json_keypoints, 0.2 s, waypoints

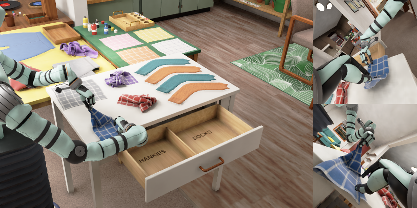R 516 -143 876, -1 65 -76, -2 76 65, 15, tips 13 18 105, 13 55 106, 5 37 63. L 434 -39 952, 10 -14 -98, -58 79 -17, 0, tips 12 -32 106, 14 -44 106, 6 -38 53. Base. Camera -6 -1325 1853, 44 71 -55, 85 -52 2
{"right": {"points": [517.7, -221.4, 967.4, 516.8, -156.3, 865.1, 516.1, -130.0, 887.8], "thumb": [12.9, 18.3, 105.3], "index": [13.2, 54.6, 105.9], "middle": [5.4, 36.8, 62.8]}, "left": {"points": [422.0, -22.3, 1070.6, 428.4, -31.2, 950.7, 440.1, -47.1, 954.1], "thumb": [12.2, -32.5, 105.5], "index": [13.9, -43.6, 105.6], "middle": [5.6, -38.1, 52.6]}, "base": [0.0, 0.0, 0.000]}

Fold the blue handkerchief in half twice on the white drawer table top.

{"right": {"points": [520.5, -236.0, 968.4, 518.9, -173.6, 863.4, 518.1, -139.3, 893.8], "thumb": [12.7, 7.2, 105.7], "index": [13.1, 54.5, 105.9], "middle": [5.4, 36.8, 62.9]}, "left": {"points": [422.4, -23.2, 1070.6, 428.8, -32.0, 950.6, 440.5, -47.9, 954.1], "thumb": [14.2, -52.9, 97.5], "index": [17.3, -25.0, 97.5], "middle": [5.7, -38.2, 52.5]}, "base": [0.0, 0.1, 0.000]}
